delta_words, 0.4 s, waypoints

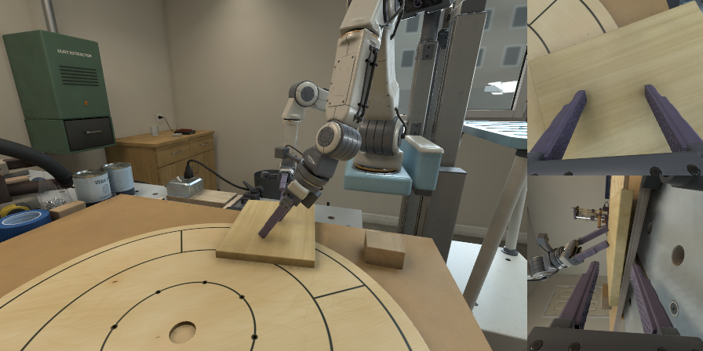R 56 293 756, -16 9 -98, 1 100 9, 43. L 19 280 542, -50 83 25, 45 0 89, 79. Camera 1234, 0 29 96, 100 1 0

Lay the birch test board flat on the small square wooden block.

R left 5 near 30 tipaway 0 L right 6 down 8 away 12 cw 1 tipright 1 open 1
